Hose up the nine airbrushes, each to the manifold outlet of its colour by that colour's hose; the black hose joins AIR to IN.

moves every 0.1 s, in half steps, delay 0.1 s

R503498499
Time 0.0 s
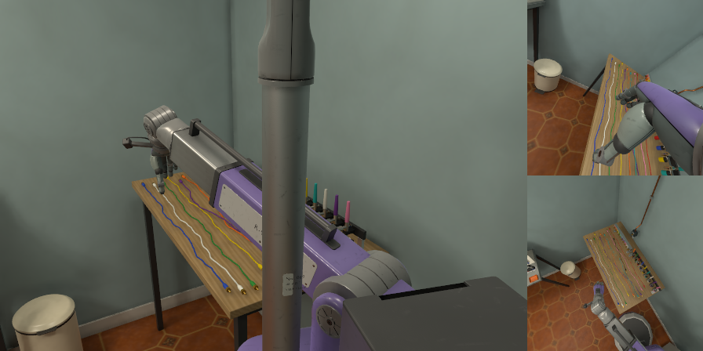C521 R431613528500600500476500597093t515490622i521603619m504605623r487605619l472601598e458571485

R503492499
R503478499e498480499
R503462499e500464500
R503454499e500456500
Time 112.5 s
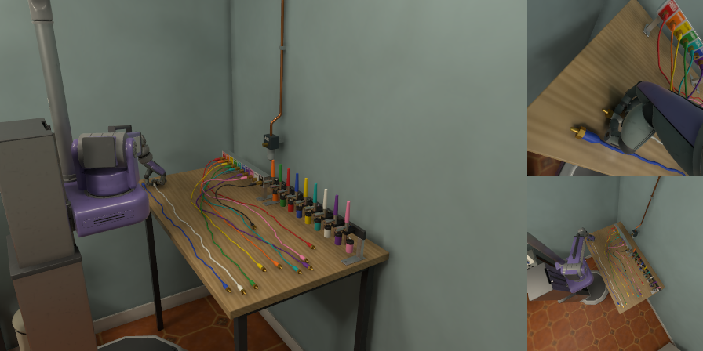C521 R379686689479597484590525537000t517535604i519558602m507536586r491532578l482532570e369625659

Rt502513492i502489494m500499497r500499496l501500497
Rt504522485i504483487m500498496l502499496
Rt504523484i504481485m500498496r500499496
Rt504524483i504479484m500498496r500499496l502499496
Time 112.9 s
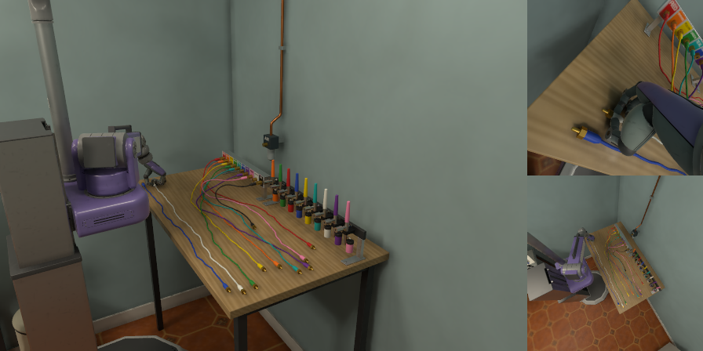C521 R379687689479597484590525537000t517537603i520556601m507535583r491531576l483531567e369625659

Rt505525483m500498496r500499496l501499496
Rt505525482i505479483m500499496r500499496l501499496
Rm500499496r500499496l501499496
R501506498499500502500m500499496r500499496l501500497
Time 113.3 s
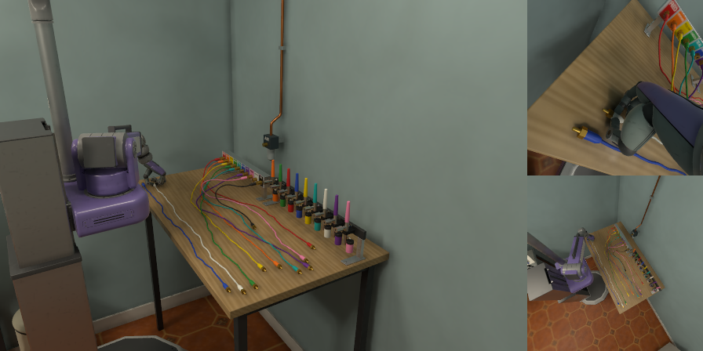C521 R379687689479597484590525537000t517537603i519556602m507533579r492529572l483530562e369625659

Rm500499496r500499496
Rm500499496r500499496l500501498
R503492499
R506472500m500500497r500500496l500501498
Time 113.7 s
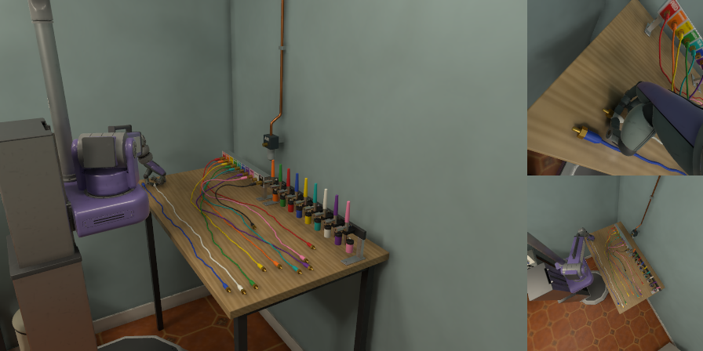C521 R379686689479596484589526537000t517537604i520556602m507532574r492528568l483530558e369625659

R518440503498502499500
R532410501498508499500t504524480i505478480m500501498r500500497
R552398499496520500500
R574400492493530502500
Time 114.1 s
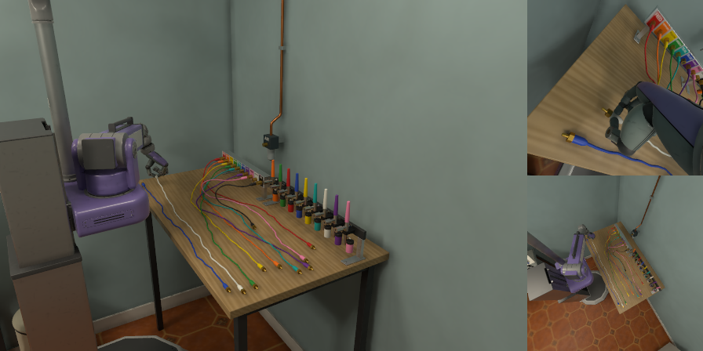C521 R383673690478596484591526533000t518537604i520556603m507532571r492528565l483531557e371617660

R592410484492540503500
R600420474492546503500
R605434466494550504500
R609446461497552503500
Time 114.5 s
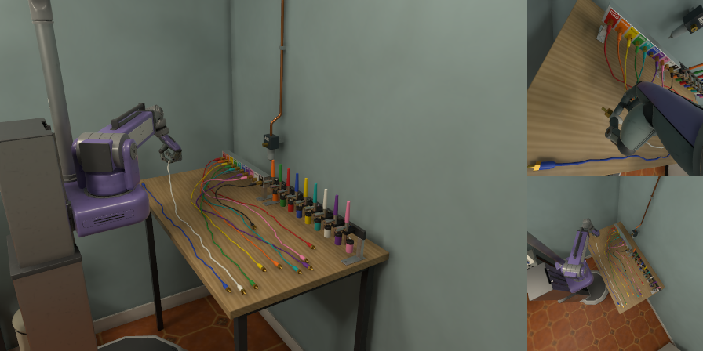C521 R398657688472595486595529509000t519537605i520556603m507533571r492528565l483531556e385602663

R612458453499554504500
R612468449499558502500
R611482444502558501500
R612494443503558499500
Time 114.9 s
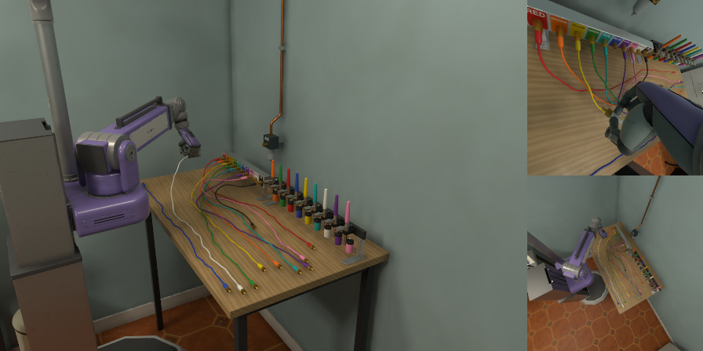C521 R423648679466594499589532469000t519538605i520556603m507533571r492528565l483531556e405594661

R612508443503558497500
R610518444503558497500
R610528444504558495500
R608536443504554495500
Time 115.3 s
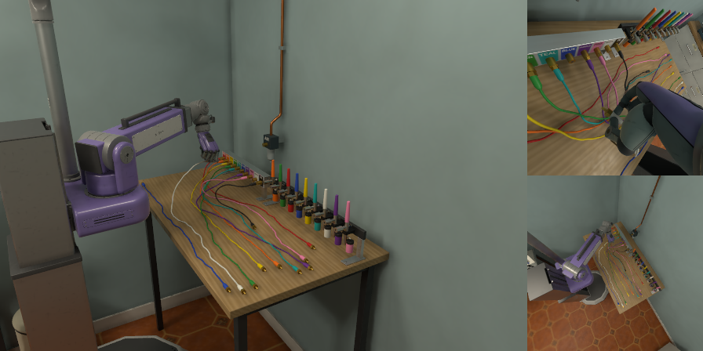C521 R446650669469594515570533437000t519538605i520556603m507533571r492528565l483531556e425595655

R607544445503550497500
R607550449503548497500
R604554459501542496500
R595554470501534496500
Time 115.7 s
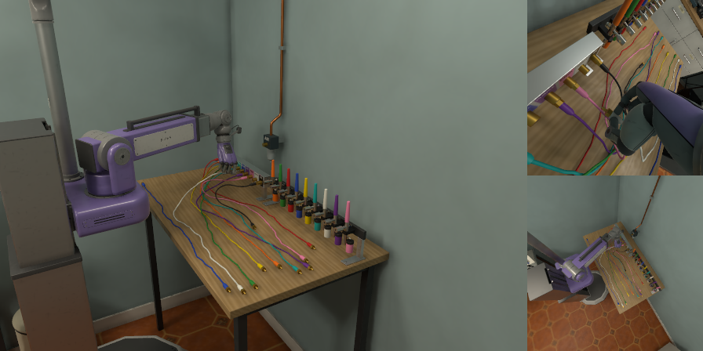C521 R468659660477594527545535418000t519538605i520556603m507533571r492528565l483531556e445602648

R575544484501522498500
R553532495501512498500
R532518501
hold
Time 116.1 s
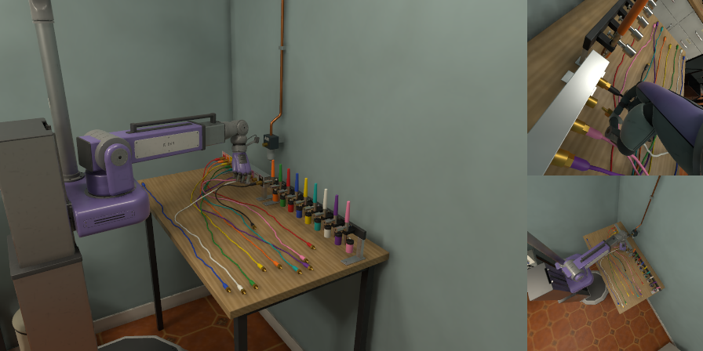C521 R482668658482594530534535413000t519538605i520556603m507533571r492528565l483531556e460609647

Rt503526478i506477480m500500499r500501498
R501500498
R501500498500500500500
hold
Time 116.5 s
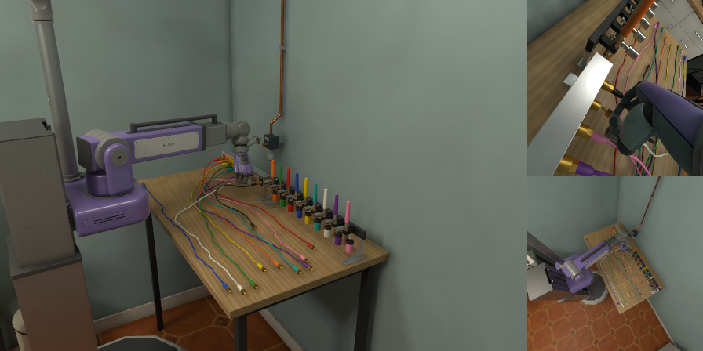C521 R483668658482594530534534412000t519537605i519556603m507533570r492529564l483531556e461610648

hold
hold
hold
hold
R501498498501496496500
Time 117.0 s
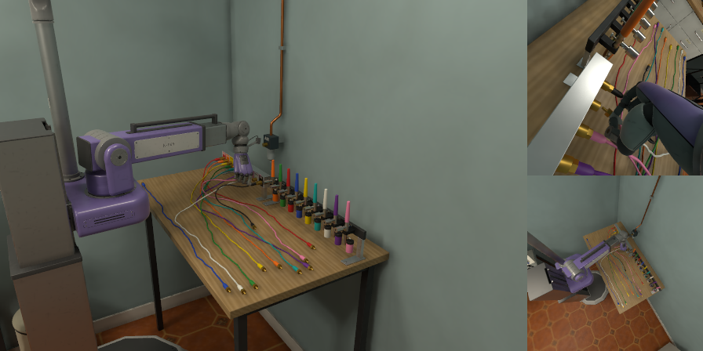C521 R483668658483594530534534412000t519537605i519556603m507533570r492529564l483531556e461610648

R501498498502492490500
R501498498501490487500
R501498498501490487500
R501498498502490488500
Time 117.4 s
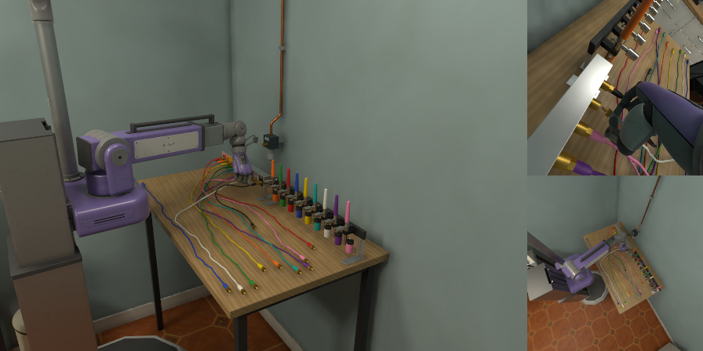C521 R483668658487595530540532414000t519537605i519556603m507533570r492529564l483531556e458610647

R501498498502490488500
R501498498501490487500
R501498498501490487500
R501498498502488488500
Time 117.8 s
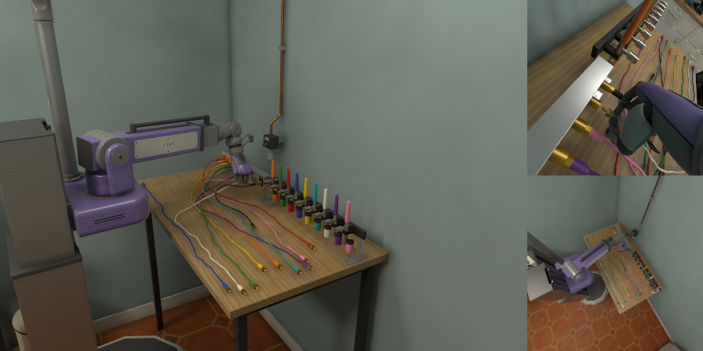C521 R483668658493595530549529418000t519537605i519556603m507533570r492529564l483531556e454611646

R501498498502490488500
R503498499501494492500
R506498500
R508500501
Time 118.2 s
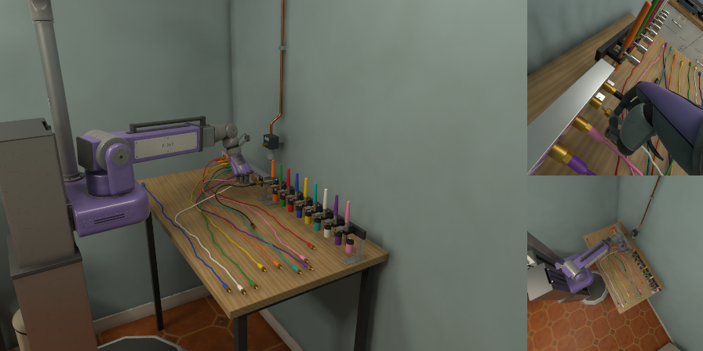C521 R484668658498595530555526421000t519537605i519556603m507533570r492529564l483531556e450611644

R507500503
R509500504
R509500504
hold
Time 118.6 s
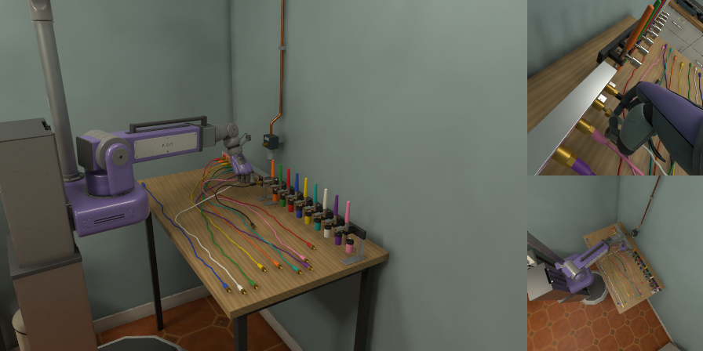C521 R485668659498595530555526421000t519537605i519556603m507533570r492529564l483531556e451611645

hold
hold
R511500504
R515500510
R519502512
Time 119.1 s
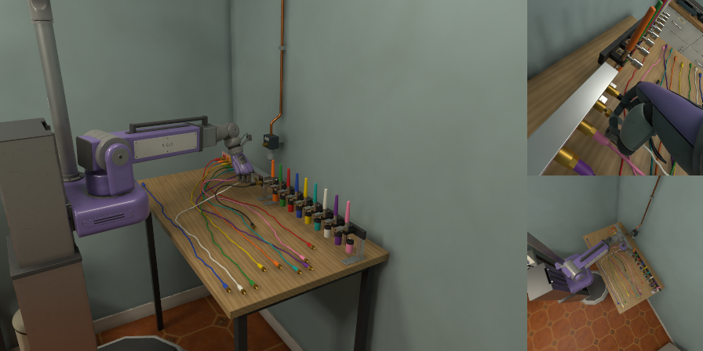C521 R486668659498595530555526421000t519537605i519556603m507533570r492529564l483531556e452612646

R520502514
R522502515
R521502517
Rt505527477i506477478
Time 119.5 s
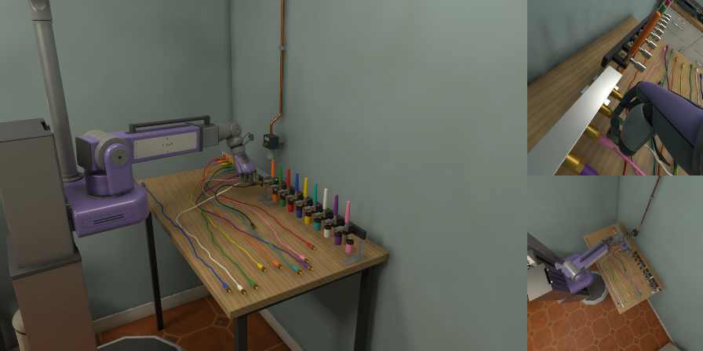C521 R488668660499595530555526420000t516538605i519556604m507533570r492529564l483531556e454612647

hold
hold
R510504508
R503502503
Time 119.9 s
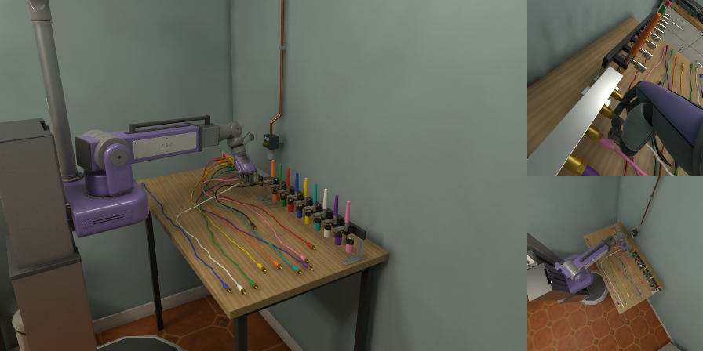C521 R489668661499595530555526420000t514538605i519557604m507533570r492529564l483531556e455612648

R498502499
R493502495
R493502495
hold
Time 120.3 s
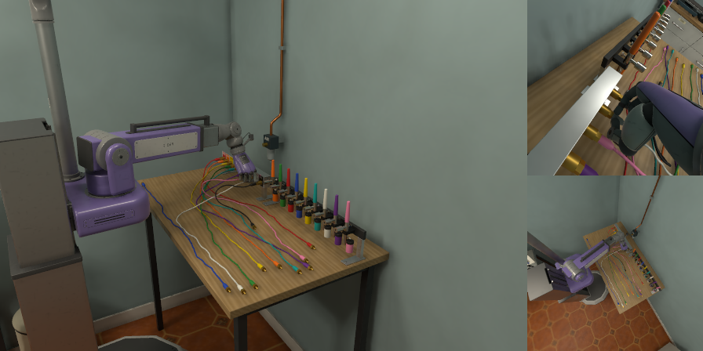C521 R488668660499595530555526421000t516538605i519556604m507533570r492529564l483531556e453611647

hold
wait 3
Rt502518487i503484488r500500499
Rt500503498i500497498r500500499
R499502497t500499500i500501500r499500500
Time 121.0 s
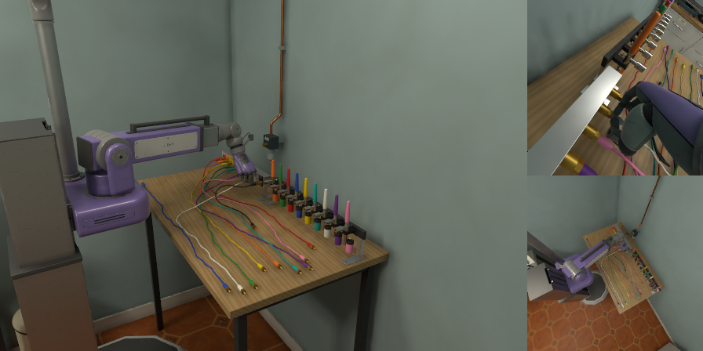C521 R488668660498595530555526421000t517538605i520556604m507533570r492529564l483531556e453611646

R501502498r499500500
R499502497t500499500i500501501r500500499
Ri500502501r500500499
R495500496t500496501i499505502
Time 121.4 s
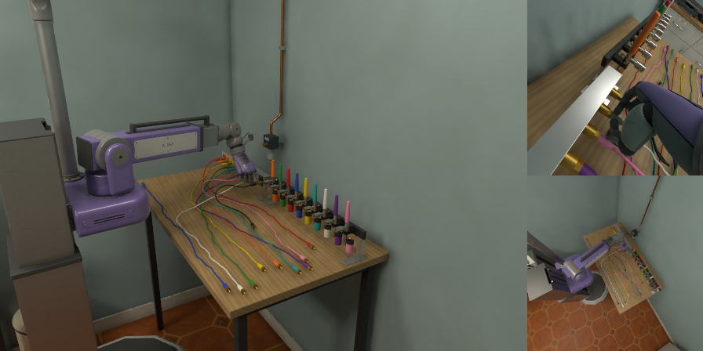C521 R488668660498595530555526421000t517536606i519557604m507533570r492529564l483531556e453611647

R492498493t500492499i499510502m500501507r500501504l500500502
R489486489t501493500i498511502m500502509r500501506l500500508
R483474487t501497498i498510501m500502509l499501511
R467460492499496502500t501501499i499504500m499502508r499500506l500500506
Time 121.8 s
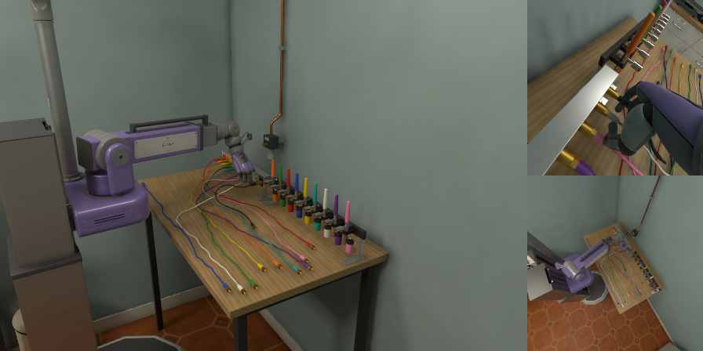C521 R486666659498595530555526421007t517528605i518567606m507534577r492530569l483531561e452610646

R446452501497488503500i500498500m499502507r499500505l500500505
R417458521497478503500i500496499m500501505r499500504l500500505
R394470541494472504500m500501503r500501503
R385484554492466505500m500501502r500501502
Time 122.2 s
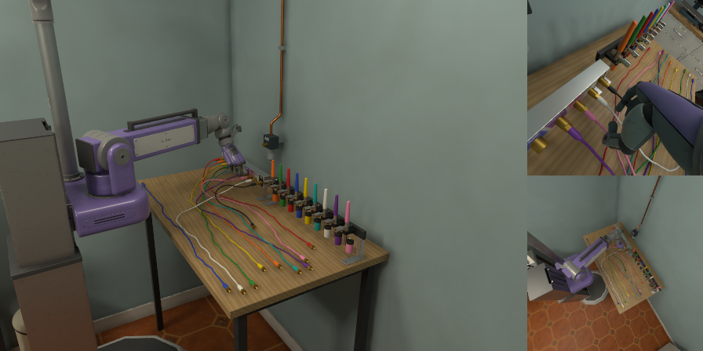C521 R473658661494596528563525427006t518530604i518566605m506536585r491530576l482531568e443604645

R384492562489462506500l501501502
R384500562486458508500r500501501
R386502563484456507500m500500501
R383506564483454506500l500501501
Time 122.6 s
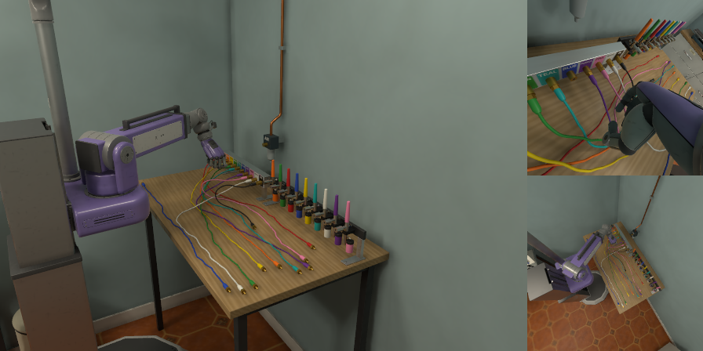C521 R449657673485598516580522444006t518530604i518566605m506536586r492531578l482532570e424602653

R383508564483452506500
R382510562483452504500
R383512558484452502500
R380514555487452499500
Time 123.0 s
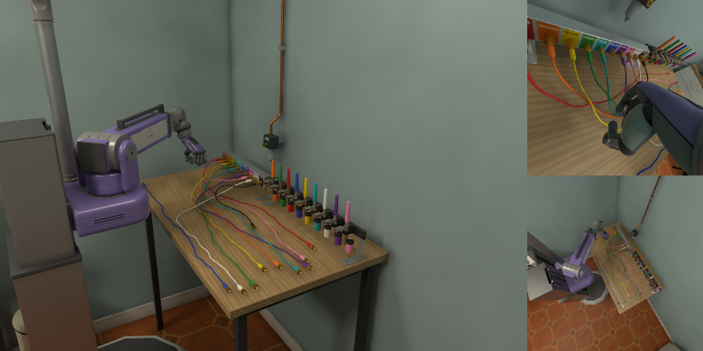C521 R425658684481598498594517470006t518530604i518566605m506536587r492531578l482532571e404603664

R377516551492450499500
R376518544496452499500
R373522535499454497500
R372526519503456497500
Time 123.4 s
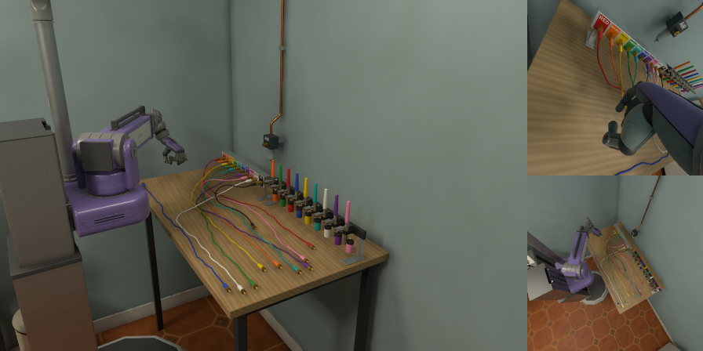C521 R400662693486598486599514502006t518530604i518566605m506536587r492532578l482532571e382607671

R372530504508458497500
R381542486509462499500
R400552476510470502500
R436552477507480503500
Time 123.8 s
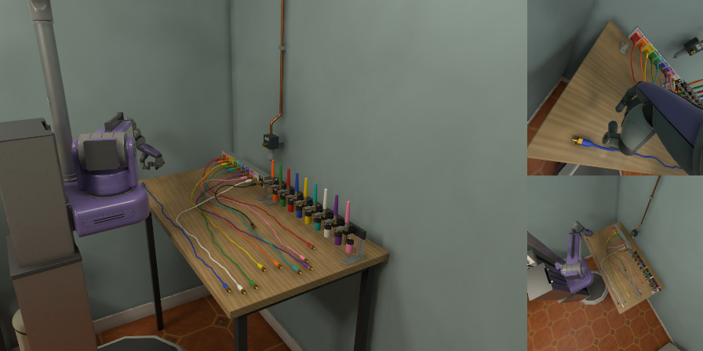C521 R375669693493599487595511530006t518530604i518566605m506536587r492532578l482532571e360612664

R465546486506490502500
R487528495
hold
hold
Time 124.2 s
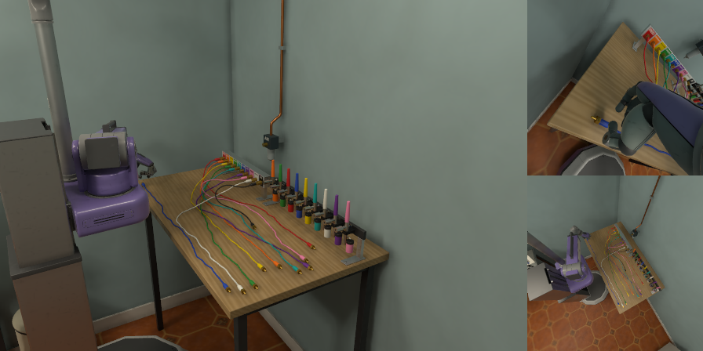C521 R368677691493599490593510536006t518530604i518566605m506536587r492532578l482532571e354620658

hold
R501500498
R501502498499496502500
R501514498494482510500
R500526496491470518500
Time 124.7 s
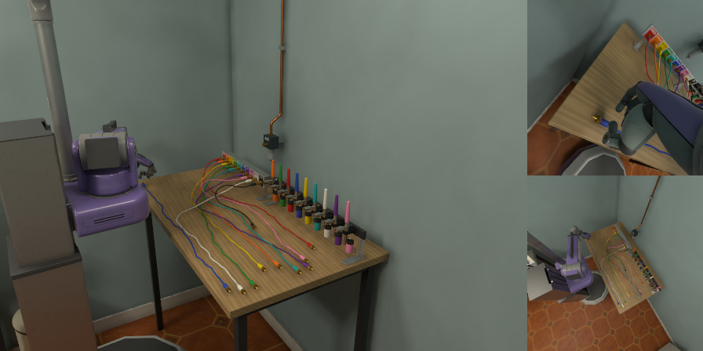C521 R368678691492599489592512538006t518530604i518566605m506536587r492532578l482532571e354620658

R498532495494476515500
R495530496497490507500
R497524497
R497518497
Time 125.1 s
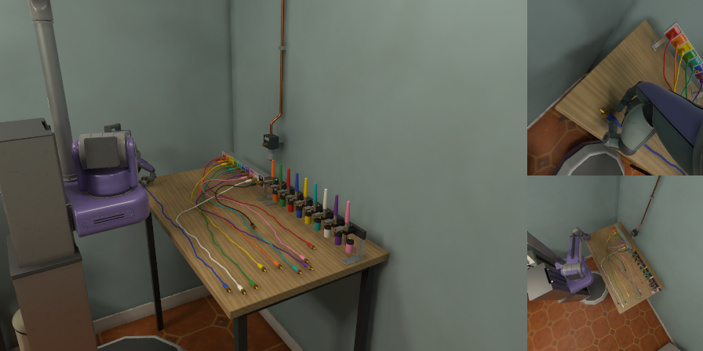C521 R367684690486598483584521549006t518530604i518566605m506536587r492532578l482532571e358623657

R499512497
R501506498
Ri500501502
hold
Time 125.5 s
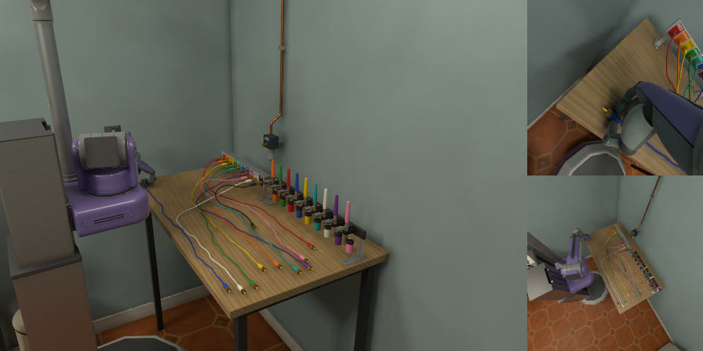C521 R367686690486598483585521549005t518530604i518564603m506536587r492532578l482532571e358625657

hold
R498506499t500503500i500499502
Rt500505500i500497501
R497508501i500497501
Rt500504499i500497501
R497506501t500501499i500497501
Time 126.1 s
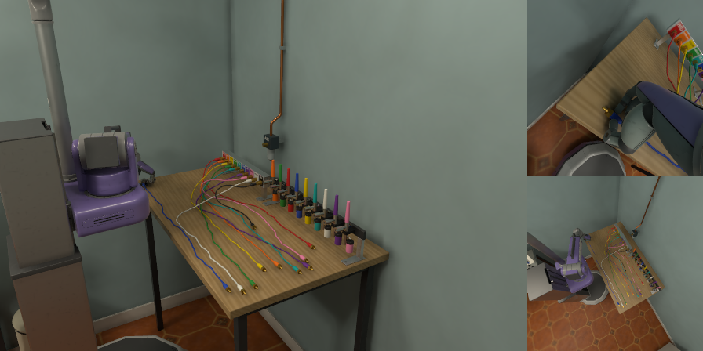C521 R367686690486598483585521549000t518534604i519560602m506536587r492532578l482532571e358626658

R497506501t500502497i500498500m500500499r500500499l501500500
Rt502513492i502490494m500499496r500499496l501499497
Rt503522485i504483488m500498496l502499496
Rt504523484i505481486m500498496r500499496
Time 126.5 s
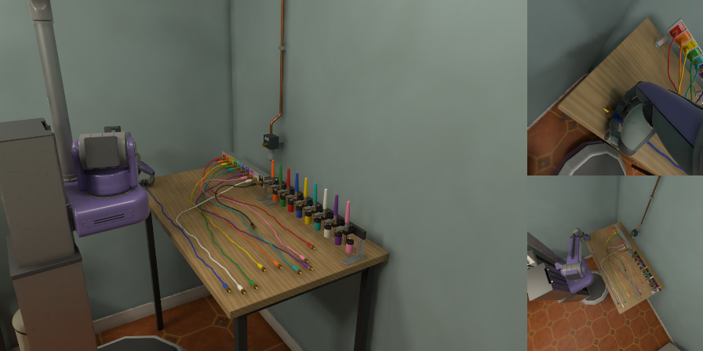C521 R366687690486598483585521549000t517535603i520557601m506536585r492531578l482532570e358626658

Rt504524484i505480485m500498496r500499496l502499496
Rm500498496r500499496l501499496
Ri505479484m500499496r500499496l501499496
Rm500499496r500499496l501500496
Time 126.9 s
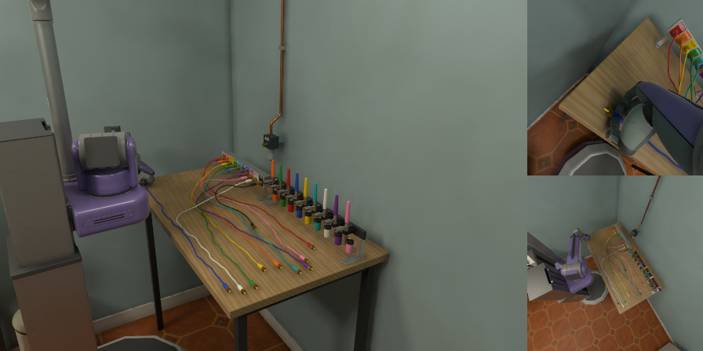C521 R366687690486598483584521549000t517538603i519557601m507533580r492530573l483530564e358626658

Rt504523483i505479483m500499496r500499496l501500497
Rm500499496r500499496l501500497
R504492500m500499496r500499496
R506470502
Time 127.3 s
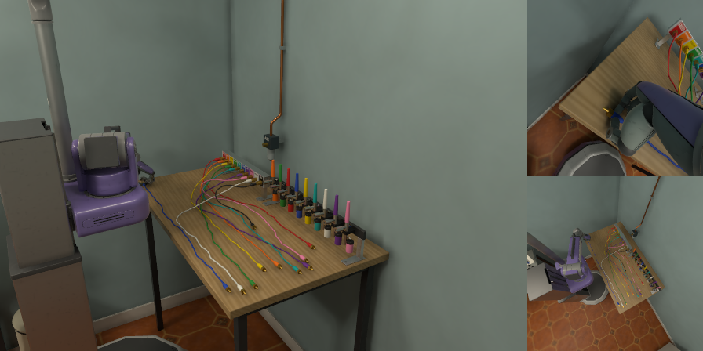C521 R366687690485598483584521549000t517538603i520557602m507532575r492529569l484530560e358626658

R518436505500504500500i505479482m500500497r500500496l500501499
R530404505498512499500
R552392503496526499500
R575396499494538500500t504523481m500501498r499500497l500501500
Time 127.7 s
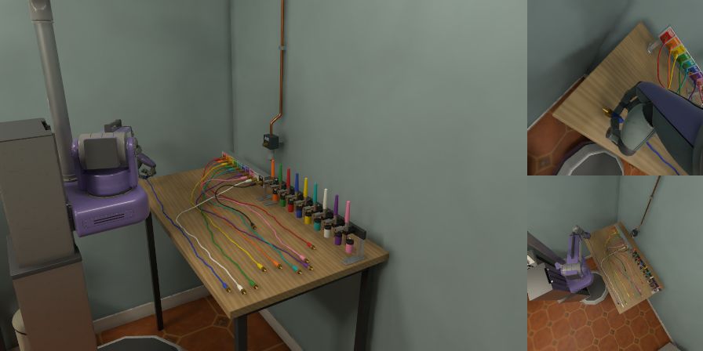C521 R369675692485597484586521546000t517538604i519557602m507532572r492528565l483530557e360617659

R596406496496548500500
R607418490496556500500
R613434486498560499500
R617446481498564499500
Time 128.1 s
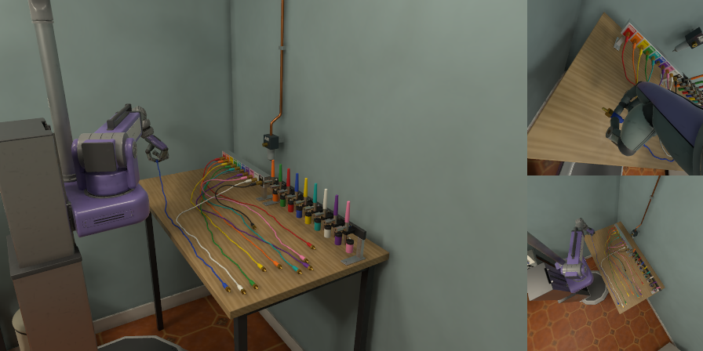C521 R386656691480597486596523517000t517538604i519557602m507533570r492528564l483531557e373601665

R622462478501566498500
R623476477501566496500
R623494475501566496500
R624508473504566495500
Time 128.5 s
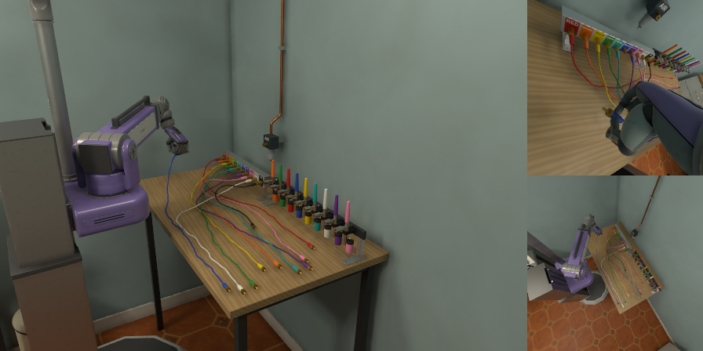C521 R410648688476597497594523474000t518538604i519557603m507533570r492528564l483531557e392595669

R624520473504564495500
R621532474502564494500
R619544475502562494500t504523482i505478480
R617552479502558494500
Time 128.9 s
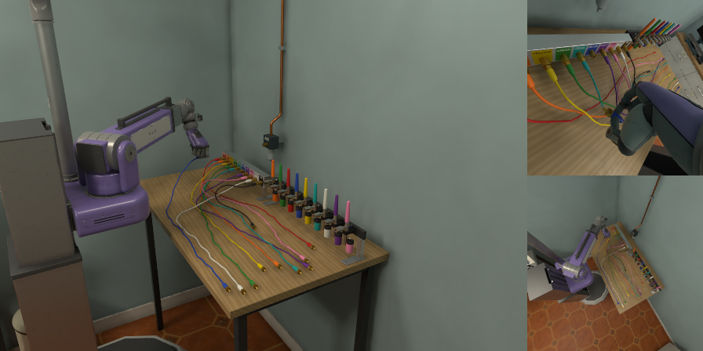C521 R435652685479597510574522436000t518538604i519557603m507533570r492528564l483531557e415598671

R614556482500550494500
R609556489500542496500
R591550497500530496500
R567540504501518496500
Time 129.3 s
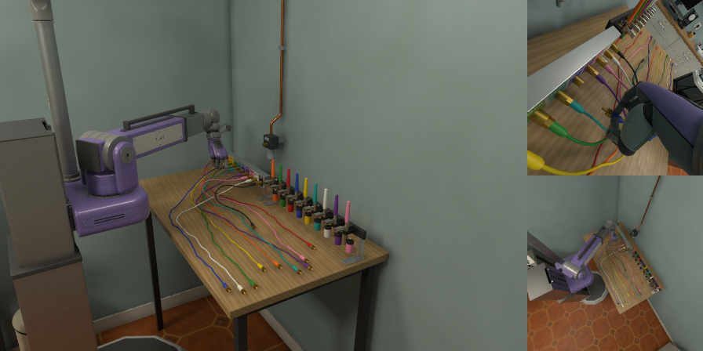C521 R458663682486598517547521414000t518538604i520557602m507533570r492528564l483531557e437607673

R538524506501508498500
hold
hold
hold
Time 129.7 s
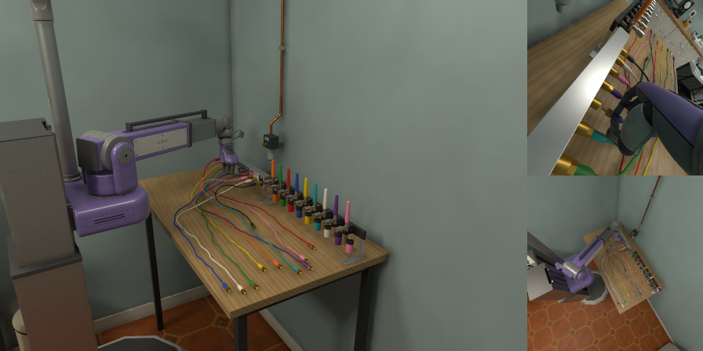C521 R468669684488598518540521411000t518538604i520557602m507533570r492528564l483531557e446612676

hold
R502496501
R504494501
R506496502
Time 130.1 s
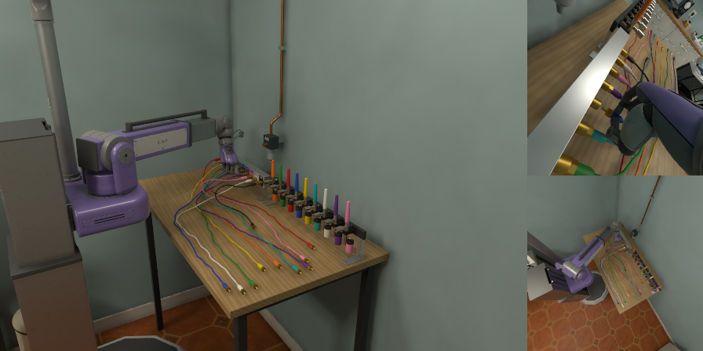C521 R468669684489598518540521411000t518538604i520557602m507533570r492528564l483531557e446612676

R506498500
R508498501
R508498501
R507498503
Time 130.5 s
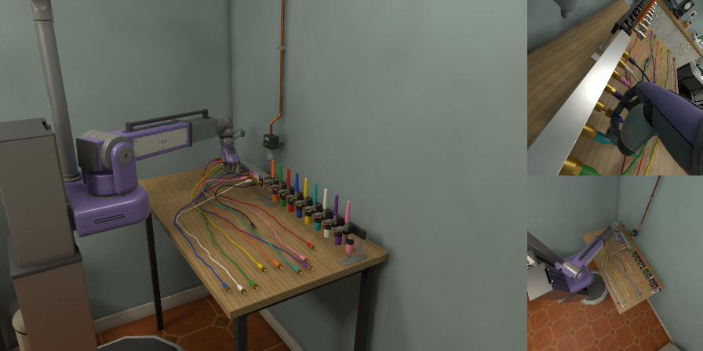C521 R469668685489598518540521411000t518538604i520557602m507533570r492528564l483531557e447612677

R507498503
hold
hold
hold
R509500504
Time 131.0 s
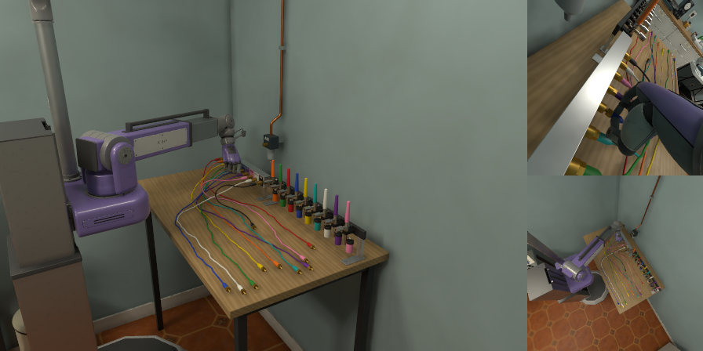C521 R470668685489598518540521411000t517538604i520557603m507533570r492528564l483531557e448612678

R516500508
R521500512
R522500515t506523483i506478480
R524500516t505523481i505478482
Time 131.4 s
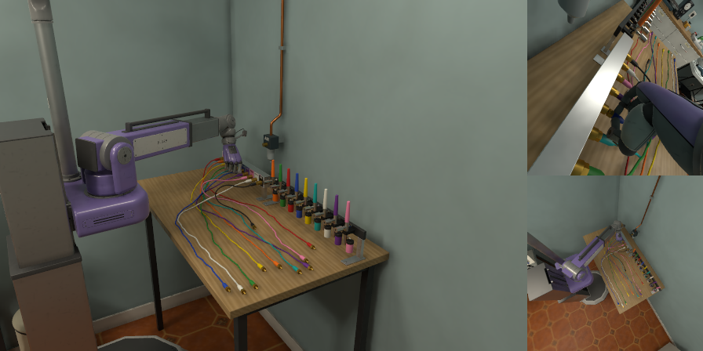C521 R471668686489598518540521411000t516538604i519557603m507533570r492528564l483531557e450612679

R524502516
R518502514
hold
hold
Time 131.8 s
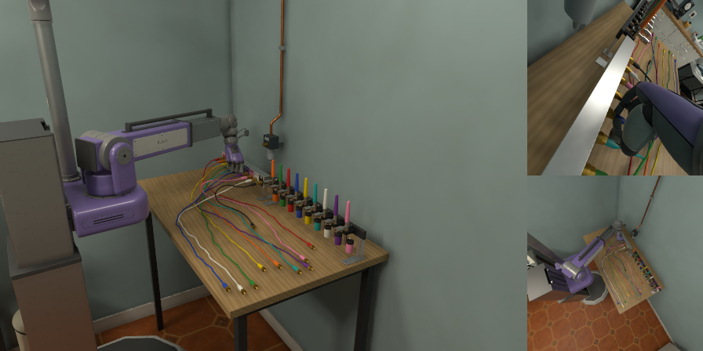C521 R473668687489598518539521410000t513539604i519557603m507533570r492528564l483531557e452612680

R508502507
R501500503
R496500499
R493500495
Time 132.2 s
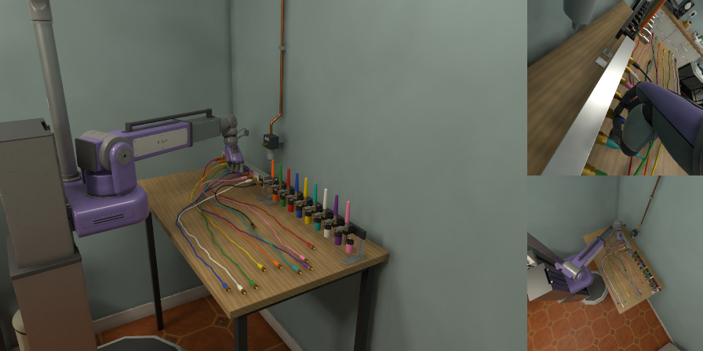C521 R473668687490598518539521411000t513539604i519557603m507533570r492528564l483531557e451612680

R493500495
hold
hold
Rt505519487i504482486l501500500
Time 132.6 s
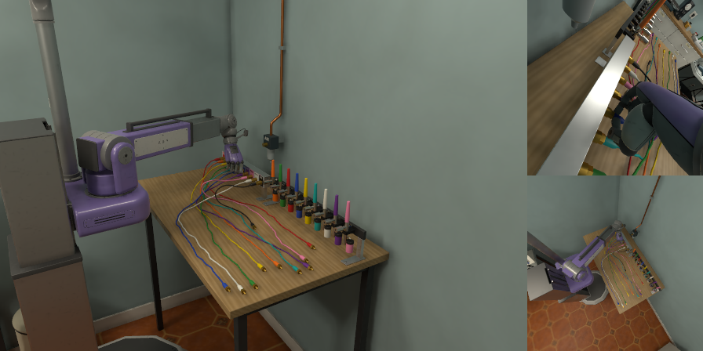C521 R473668686489598518540521411000t515538604i520557603m507533570r492528564l483531557e450611679

R498500499t501507496i501493496r500500499l501500500
Rt500499500i500501500r500500501l500500501
Rr500500501l500500501
Ri500501500r499500500
